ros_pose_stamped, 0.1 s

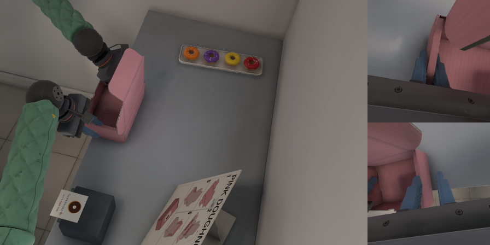R 651 104 913, 47 19 -86, -11 -96 -27, 26. L 710 340 829, 61 -11 -79, -17 -98 0, 9. Base. Camera 879 -498 1889, 2 56 -83, 99 8 8
right_pose: {position: {x: 0.6509, y: 0.1043, z: 0.9132}, orientation: {x: -0.961, y: 0.084, z: -0.234, w: 0.118}}
right_gripper: {position: 0.0256}
left_pose: {position: {x: 0.7101, y: 0.3399, z: 0.8288}, orientation: {x: 0.941, y: -0.083, z: 0.325, w: 0.030}}
left_gripper: {position: 0.0091}
base: {forward: 0.0000, left: 0.0000, turn_left: 0.000}

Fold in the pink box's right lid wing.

right_pose: {position: {x: 0.6578, y: 0.0835, z: 0.9208}, orientation: {x: -0.961, y: 0.084, z: -0.185, w: 0.186}}
right_gripper: {position: 0.0206}
left_pose: {position: {x: 0.7101, y: 0.3402, z: 0.8272}, orientation: {x: 0.942, y: -0.082, z: 0.325, w: 0.030}}
left_gripper: {position: 0.0060}
base: {forward: 0.0001, left: 0.0000, turn_left: 0.000}
